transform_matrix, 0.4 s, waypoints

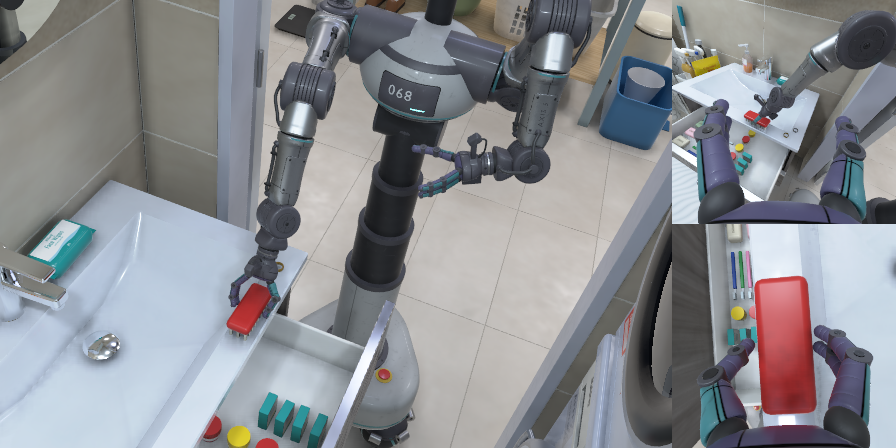R 476 -129 893, 53 -1 -85, -1 -100 0, 49, tips 0 -30 96, 8 30 97, -8 30 97. L 308 80 1177, 37 -90 -22, -92 -39 7, 83, tips 0 50 96, 8 -49 97, -8 -49 97. Camera 1209 181 1881, -70 -17 -69, -35 93 13
right matrix: 0.847 -0.009 0.531 0.476 -0.006 -1.000 -0.007 -0.129 0.531 0.003 -0.847 0.893; gripper: 0.049; thumb: 0.000 -0.030 0.096; index: 0.008 0.030 0.097; middle: -0.008 0.030 0.097
left matrix: 0.152 -0.916 0.371 0.308 -0.171 -0.394 -0.903 0.080 0.974 0.074 -0.216 1.177; gripper: 0.083; thumb: 0.000 0.050 0.096; index: 0.008 -0.049 0.097; middle: -0.008 -0.049 0.097

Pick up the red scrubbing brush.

right matrix: 0.843 -0.009 0.538 0.476 -0.007 -1.000 -0.006 -0.130 0.538 0.001 -0.843 0.893; gripper: 0.024; thumb: 0.000 0.005 0.081; index: 0.008 0.001 0.088; middle: -0.008 0.001 0.088
left matrix: 0.152 -0.916 0.371 0.307 -0.171 -0.394 -0.903 0.080 0.974 0.074 -0.216 1.178
